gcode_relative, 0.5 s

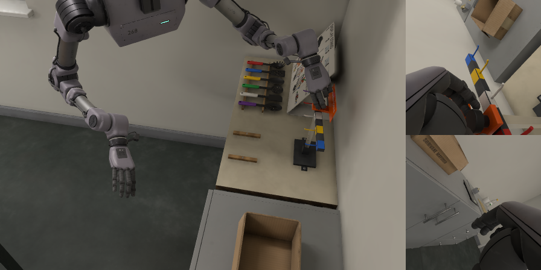R 368 -283 115, 33 -40 -85, 94 4 35, 96, tips 15 -12 123, 26 105 124, 5 106 125, -16 106 122, -40 102 103. L 517 442 289, 25 37 -89, -82 57 1, 34, tips 15 -23 124, 23 -72 126, 5 -71 125, -12 -41 57, -27 -39 53. Base. Camera 1154 -419 1148, -60 35 -72, 51 86 -1

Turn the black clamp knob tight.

T2 G91 G1 X0.6 Y0.0 Z0.2 A-0.1 B-0.2 C11.3 S8.7
T2 M100 (thumb) 3.0 -32.4 -12.0
T2 M100 (index) -1.3 17.6 -5.7
T2 M100 (middle) 0.0 16.0 -6.7
T2 M100 (ring) 0.4 0.6 0.9
T2 M100 (little) 0.1 0.6 0.5
